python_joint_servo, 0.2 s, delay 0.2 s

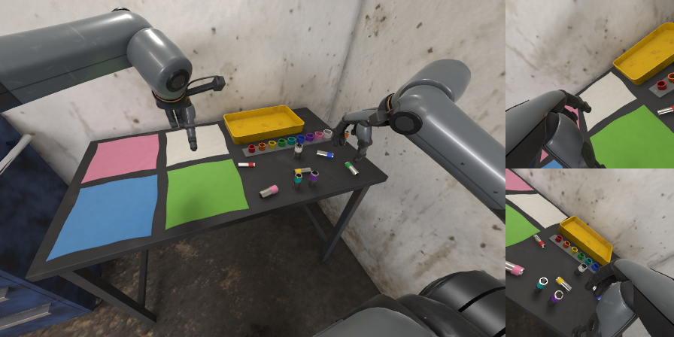R joints -25 69 45 137 72 -85 30, 420 -428 993, 0 0 -100, 100 -10 0, 57, tips 17 9 123, 27 83 125, 6 82 125, -13 40 67. L joints 103 41 -77 80 -105 78 -116, 605 -49 1025, 0 0 -100, -100 0 0, 71, tips 17 13 122, 29 -105 124, 6 -44 75, -13 -40 67. Torso joints 549. Base. Camera 127 -32 1310, 68 -28 -68, -38 -92 0
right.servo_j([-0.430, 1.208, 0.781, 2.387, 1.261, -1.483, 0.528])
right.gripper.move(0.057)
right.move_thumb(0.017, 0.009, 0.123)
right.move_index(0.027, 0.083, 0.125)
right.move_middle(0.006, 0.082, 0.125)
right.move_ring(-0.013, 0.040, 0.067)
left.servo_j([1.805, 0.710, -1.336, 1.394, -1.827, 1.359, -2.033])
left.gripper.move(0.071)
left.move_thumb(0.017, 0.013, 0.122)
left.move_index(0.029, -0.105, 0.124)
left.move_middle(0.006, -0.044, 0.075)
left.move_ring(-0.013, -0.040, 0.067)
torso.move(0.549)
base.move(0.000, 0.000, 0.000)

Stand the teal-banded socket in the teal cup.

right.servo_j([-0.352, 1.369, 0.539, 2.400, 1.126, -1.380, 0.816])
right.gripper.move(0.036)
right.move_thumb(0.018, 0.028, 0.122)
right.move_index(0.026, 0.073, 0.124)
right.move_middle(0.006, 0.072, 0.123)
right.move_ring(-0.013, 0.040, 0.064)
left.move_index(0.029, -0.105, 0.123)
